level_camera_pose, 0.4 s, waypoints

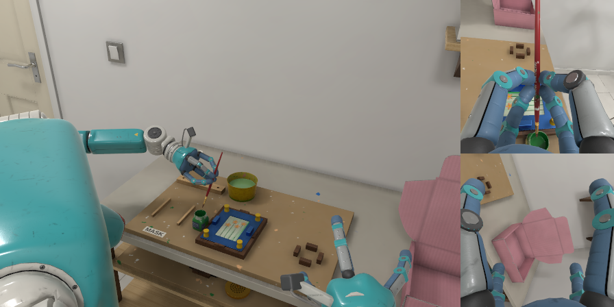R 177 409 417, 22 22 95, 91 -40 -12, 126, tips 0 -73 123, 72 0 123, 0 72 123, -72 0 123. L -45 582 934, 79 24 -57, -17 -80 -57, 9, tips 0 11 122, 11 0 122, 0 -12 122, -11 0 122. Base. Camera 771, 0 48 88, 100 -1 0
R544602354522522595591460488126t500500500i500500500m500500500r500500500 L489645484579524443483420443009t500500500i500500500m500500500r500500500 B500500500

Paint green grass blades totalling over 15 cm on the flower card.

L487653483579524443483420443000t500496498i493500497m500506497r506500497
